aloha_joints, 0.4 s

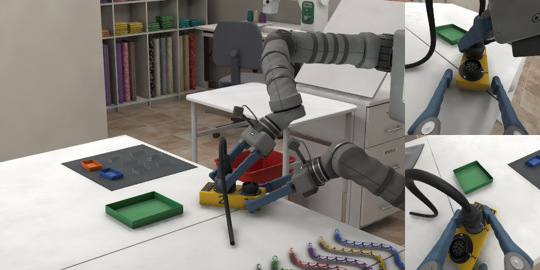R joints 98 13 -113 86 -153 77 73, 721 -28 67, 73 -6 -68, -8 -100 0, 51. L joints 28 18 -30 105 -163 69 -22, 643 23 24, 66 -57 -49, -66 -75 0, 101. Camera 1390 1411 661, -38 -88 -29, -92 40 -1
[0.487, 0.309, -0.515, 1.840, -2.848, 1.201, -0.391, 0.82, 1.713, 0.233, -1.964, 1.507, -2.667, 1.347, 1.269, 0.41]

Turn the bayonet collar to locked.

[0.482, 0.319, -0.512, 1.856, -2.846, 1.207, -0.389, 0.82, 1.728, 0.238, -1.962, 1.528, -2.662, 1.362, 1.268, 0.57]
